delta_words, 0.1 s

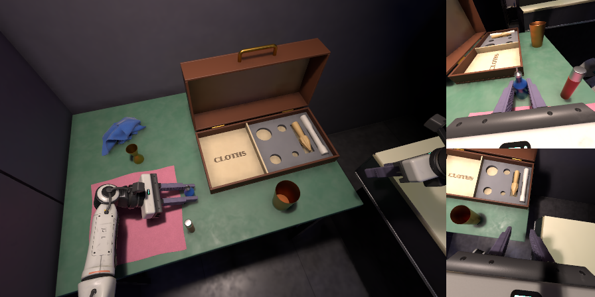R 430 563 277, -10 93 36, 96 0 27, 50. L -110 731 277, 83 50 25, 28 0 -96, 32. Base. Camera 1584, 0 85 53, 100 1 0

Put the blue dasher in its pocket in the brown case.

L up 4 close 9
